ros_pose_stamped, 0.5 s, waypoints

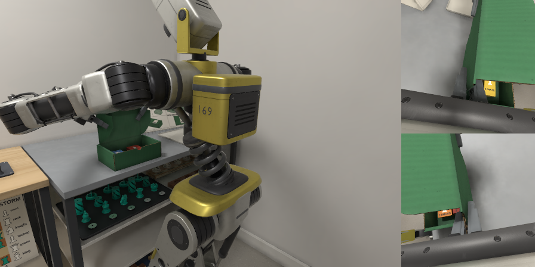R 526 -92 963, -3 64 -77, 100 -1 -4, 2. L 524 73 954, -4 -76 -64, -100 2 4, 7. Base. Camera -428 494 1217, 65 -71 -29, -73 -68 3
right_pose: {position: {x: 0.5264, y: -0.0924, z: 0.9633}, orientation: {x: -0.671, y: -0.657, z: -0.228, w: 0.256}}
right_gripper: {position: 0.0025}
left_pose: {position: {x: 0.5243, y: 0.0735, z: 0.9538}, orientation: {x: 0.641, y: -0.641, z: 0.282, w: 0.315}}
left_gripper: {position: 0.0074}
base: {forward: 0.0000, left: 0.0000, turn_left: 0.000}

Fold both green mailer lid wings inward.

right_pose: {position: {x: 0.5259, y: -0.0914, z: 0.9634}, orientation: {x: -0.675, y: -0.655, z: -0.224, w: 0.257}}
right_gripper: {position: 0.0638}
left_pose: {position: {x: 0.5256, y: 0.0720, z: 0.9538}, orientation: {x: 0.642, y: -0.640, z: 0.285, w: 0.312}}
left_gripper: {position: 0.0004}
